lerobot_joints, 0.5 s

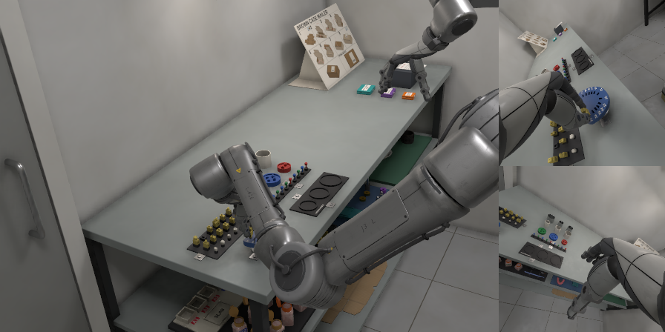R joints 56 77 -45 129 -119 80 -115, 515 -249 308, 0 0 -100, 100 0 0, 104, tips 9 -10 133, 25 112 135, 7 113 135, -11 113 131. L joints 33 30 -21 87 67 -80 -46, 658 204 72, 0 0 -100, -26 97 0, 2, tips 16 -37 134, 17 -63 135, 7 -48 70, -11 -45 62. Torso joints 861. Base. Camera -137 938 843, 64 -60 -48, -72 -69 -8
{"right_j1.pos": 56.4, "right_j2.pos": 77.4, "right_j3.pos": -44.8, "right_j4.pos": 129.0, "right_j5.pos": -118.5, "right_j6.pos": 79.8, "right_j7.pos": -115.3, "right_grip.pos": 100, "right_thumb_x.pos": 8.8, "right_thumb_y.pos": -10.0, "right_thumb_z.pos": 133.1, "right_index_x.pos": 24.9, "right_index_y.pos": 112.2, "right_index_z.pos": 134.9, "right_middle_x.pos": 6.5, "right_middle_y.pos": 112.7, "right_middle_z.pos": 135.3, "right_ring_x.pos": -11.4, "right_ring_y.pos": 113.1, "right_ring_z.pos": 131.3, "left_j1.pos": 32.9, "left_j2.pos": 30.1, "left_j3.pos": -21.3, "left_j4.pos": 87.1, "left_j5.pos": 67.2, "left_j6.pos": -80.0, "left_j7.pos": -46.1, "left_grip.pos": 2, "left_thumb_x.pos": 16.3, "left_thumb_y.pos": -36.8, "left_thumb_z.pos": 133.9, "left_index_x.pos": 17.1, "left_index_y.pos": -62.7, "left_index_z.pos": 135.3, "left_middle_x.pos": 7.2, "left_middle_y.pos": -47.8, "left_middle_z.pos": 70.1, "left_ring_x.pos": -11.0, "left_ring_y.pos": -45.0, "left_ring_z.pos": 62.1, "t1.pos": 860.9, "forward.pos": 0.0, "left.pos": 0.0, "turn_left.pos": 0.0}

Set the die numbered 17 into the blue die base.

{"right_j1.pos": 56.4, "right_j2.pos": 77.4, "right_j3.pos": -44.8, "right_j4.pos": 129.0, "right_j5.pos": -118.5, "right_j6.pos": 79.8, "right_j7.pos": -115.3, "right_grip.pos": 100, "right_thumb_x.pos": 8.8, "right_thumb_y.pos": -9.9, "right_thumb_z.pos": 133.1, "right_index_x.pos": 24.9, "right_index_y.pos": 112.2, "right_index_z.pos": 134.9, "right_middle_x.pos": 6.5, "right_middle_y.pos": 112.7, "right_middle_z.pos": 135.4, "right_ring_x.pos": -11.4, "right_ring_y.pos": 113.0, "right_ring_z.pos": 131.4, "left_j1.pos": 32.9, "left_j2.pos": 29.8, "left_j3.pos": -21.7, "left_j4.pos": 86.7, "left_j5.pos": 66.3, "left_j6.pos": -79.5, "left_j7.pos": -45.4, "left_grip.pos": 0, "left_thumb_x.pos": 17.2, "left_thumb_y.pos": -44.1, "left_thumb_z.pos": 132.2, "left_index_x.pos": 18.1, "left_index_y.pos": -55.8, "left_index_z.pos": 133.2, "left_middle_x.pos": 7.1, "left_middle_y.pos": -47.7, "left_middle_z.pos": 69.9, "left_ring_x.pos": -11.0, "left_ring_y.pos": -44.7, "left_ring_z.pos": 62.5, "t1.pos": 860.9, "forward.pos": 0.0, "left.pos": 0.1, "turn_left.pos": 0.0}
